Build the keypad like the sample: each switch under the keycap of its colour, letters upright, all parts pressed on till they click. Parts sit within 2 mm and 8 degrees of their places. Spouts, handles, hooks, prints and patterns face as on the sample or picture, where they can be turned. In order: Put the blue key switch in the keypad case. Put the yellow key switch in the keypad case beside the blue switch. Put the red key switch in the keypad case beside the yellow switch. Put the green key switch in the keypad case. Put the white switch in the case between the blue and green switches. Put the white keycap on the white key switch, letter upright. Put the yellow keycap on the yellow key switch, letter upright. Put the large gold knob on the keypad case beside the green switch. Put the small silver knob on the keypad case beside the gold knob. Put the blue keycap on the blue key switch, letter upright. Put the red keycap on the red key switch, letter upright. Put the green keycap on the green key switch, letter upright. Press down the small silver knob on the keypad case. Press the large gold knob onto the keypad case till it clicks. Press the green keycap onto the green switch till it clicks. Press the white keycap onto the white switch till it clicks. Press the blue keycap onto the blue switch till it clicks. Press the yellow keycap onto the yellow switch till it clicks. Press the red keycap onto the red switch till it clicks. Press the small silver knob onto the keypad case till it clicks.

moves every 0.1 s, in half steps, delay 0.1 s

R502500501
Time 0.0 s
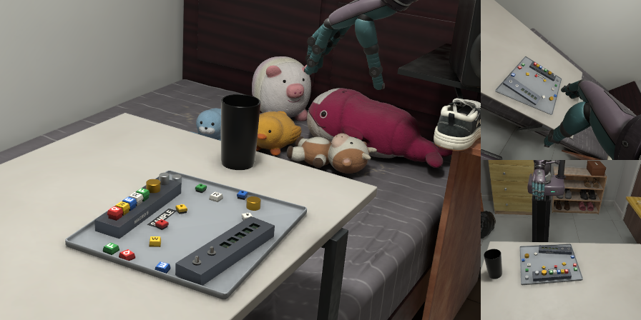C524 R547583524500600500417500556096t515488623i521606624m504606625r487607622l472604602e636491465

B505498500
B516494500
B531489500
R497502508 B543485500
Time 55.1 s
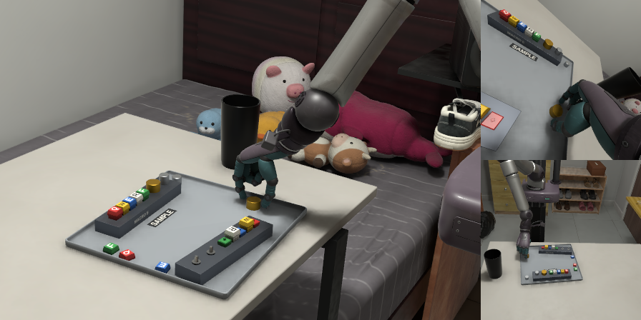C524 R517661568500600500421500561024t515520624i515574625m506543574r491540566l479539559e586534561

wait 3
R501498498
hold
hold
R501500498t500505500i500495500
R501502498
Ri500495500
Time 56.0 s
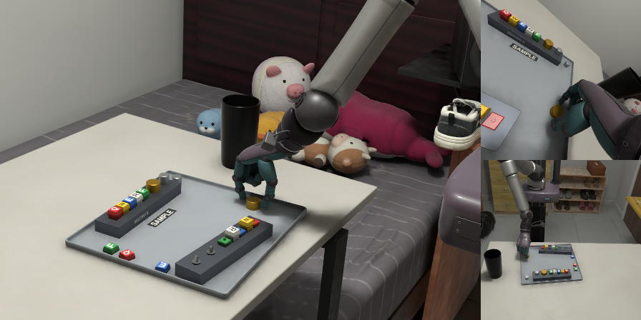C524 R517661567500600500421500561020t515522624i515571625m506543574r491540566l479539559e586534561

Rt500504500i500495500
Ri500495500
R501496498t500504500i500494500
R501482498t500501500i500497499
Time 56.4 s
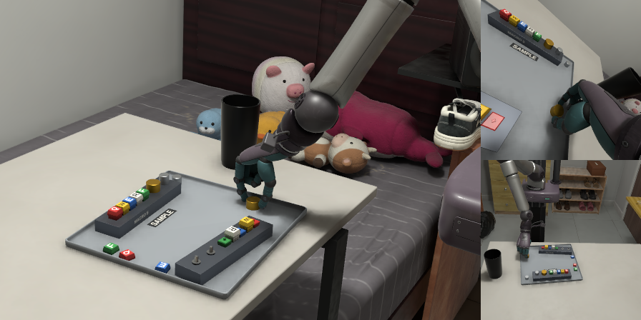C524 R517661567500600500421500561014t515526624i515566626m506543574r491540566l479539559e586534561

R499464491t500502500i500497499m500500498r500500499l500500499
R490450464r500500498l500500498e493454466
R478446432t500503499m500500497
R466454400r499501498l500500498
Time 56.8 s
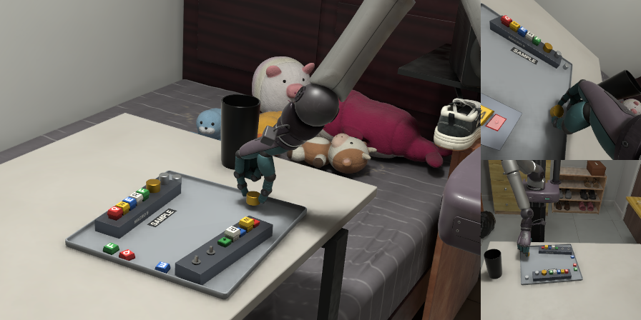C524 R516655564500600500421500561014t515525625i515565625m506543573r491540564l479539558e585527556

R459466380
R456476371e438484448
R455482366e436492449
R455482366e436498447
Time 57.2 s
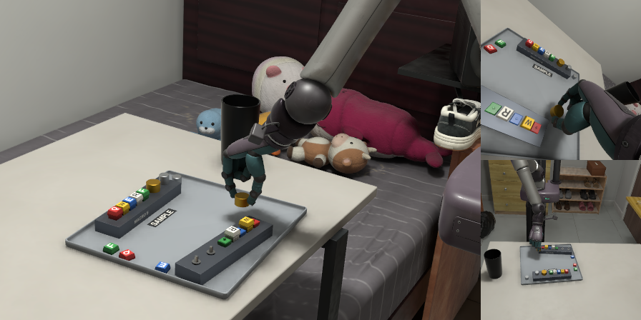C524 R509650545500600500421500561014t515526624i515565625m506543571r490541563l479539557e575523547

R455482366e433500444
R456486369e435504444
R461492379
R472512413
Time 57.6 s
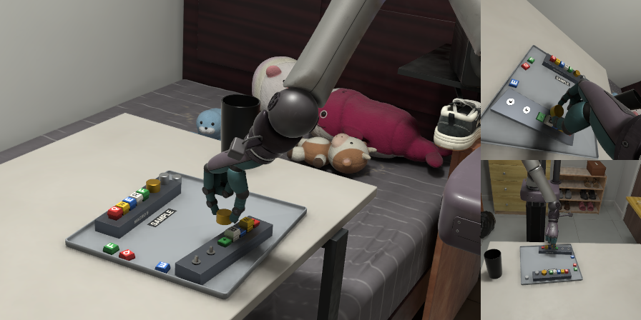C524 R501647522500600500421500561014t515526624i515565625m506543571r490541563l479539557e564524538

R484526450
R494526481
hold
hold
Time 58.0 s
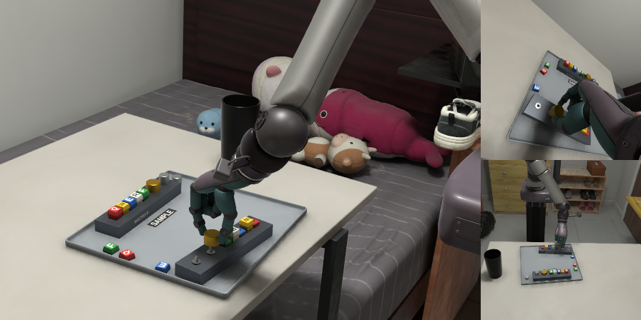C524 R498651514500600500421500561014t515526624i515565625m506543571r490541563l479539557e559528535

R504500500
hold
hold
R502502501
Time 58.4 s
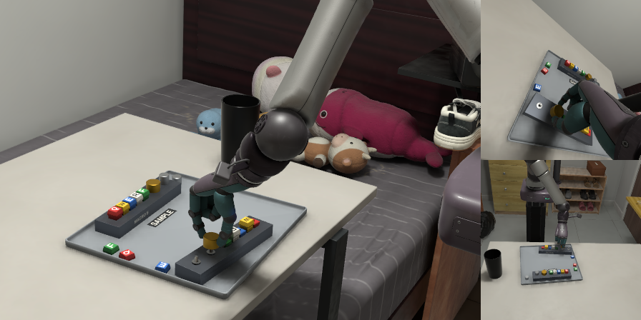C524 R498651513500600500421500561014t515526624i515565625m506543571r490541563l479539557e559528535

R501504503
R501508503
R504510501
R504512501
